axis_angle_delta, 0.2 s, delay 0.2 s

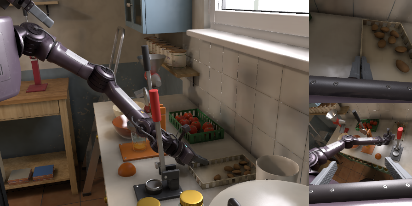R 371 46 600, 0 76 -65, 92 -26 -30, 110. L 683 473 23, 57 61 -54, 73 -68 0, 2. Camera 1068 -497 628, -50 80 -33, 85 52 -3

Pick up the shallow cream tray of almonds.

right position: 0.0 0.0 0.0; rotation: 0.62 -0.78 0.05 0.1
left position: 0.0 -0.3 2.5; gripper: 0.0
